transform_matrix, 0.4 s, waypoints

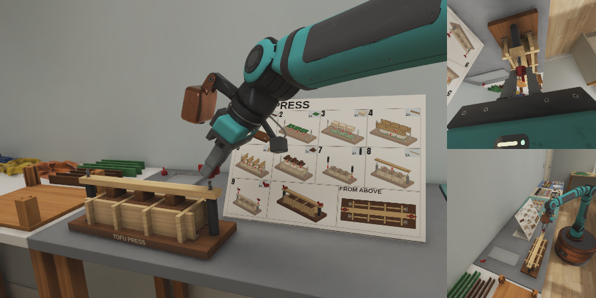R 585 607 1011, 12 60 -79, -98 20 1, 21. Base. Camera -2 407 1185, 94 27 -22, 26 -96 -7
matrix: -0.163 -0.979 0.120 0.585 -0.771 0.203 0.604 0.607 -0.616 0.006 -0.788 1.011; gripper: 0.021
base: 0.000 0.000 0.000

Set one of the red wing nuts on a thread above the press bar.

matrix: -0.163 -0.979 0.121 0.584 -0.772 0.203 0.603 0.607 -0.615 0.005 -0.789 1.009; gripper: 0.011
